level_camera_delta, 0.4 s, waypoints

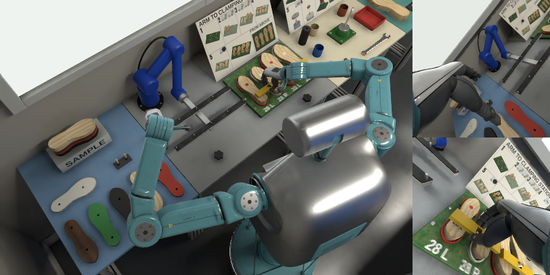R 275 1260 960, -3 100 2, -62 -3 78, 21, tips 16 27 124, 22 62 126, 4 63 125. L -159 1014 583, 0 100 0, 41 0 -91, 96, tips 15 12 123, 21 -106 124, 4 -106 125. Base. Camera 1345, 0 88 48, 100 0 0

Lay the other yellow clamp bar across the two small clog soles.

R500516500500500501486t502519495i498488496m500496499 L500500500 B500500500
